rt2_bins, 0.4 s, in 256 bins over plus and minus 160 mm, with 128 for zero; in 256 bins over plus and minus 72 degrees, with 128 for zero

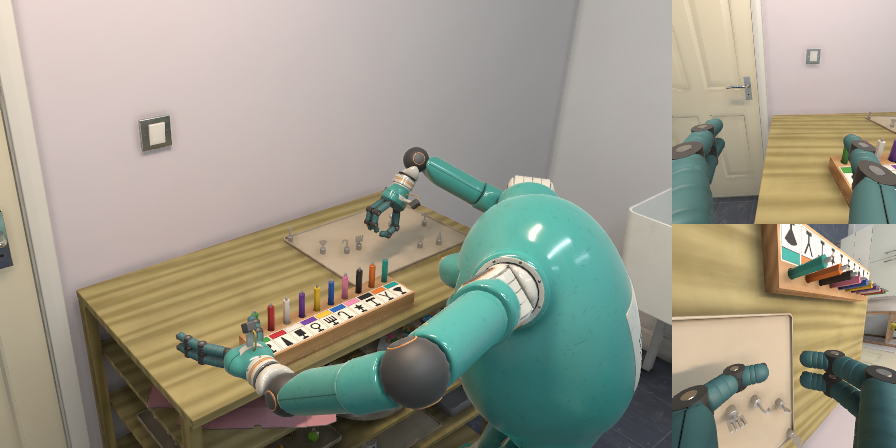R 423 -350 110, 27 59 -76, 37 67 65, 29, tips 0 -23 129, 12 23 131, -12 23 131. L 536 332 205, 83 -55 -5, -55 -83 -6, 126, tips 0 75 145, 12 -74 147, -12 -74 147. Base. Camera -15 1279 977, 29 -85 -45, -94 -34 3

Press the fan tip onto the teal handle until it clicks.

0 189 117 112 84 125 183 196 128 128 128 128 128 128 128 128 128 128 128 128 128 128 128 0 128 128 128 128 128 128 128 128 128 128 128 128
